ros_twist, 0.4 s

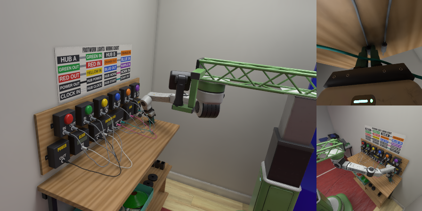R 819 -451 19, -16 -39 -91, 92 -38 0, 14. Base. Camera 210 1095 753, 32 -89 -33, -92 -37 9

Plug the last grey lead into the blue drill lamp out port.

twist: {linear: {x: -0.036, y: -0.084, z: 0.025}, angular: {x: 0.00, y: 0.00, z: 0.00}}
gripper: {position: 0.000}
cmd_vel: {linear: {x: 0.000, y: 0.000}, angular: {z: 0.000}}
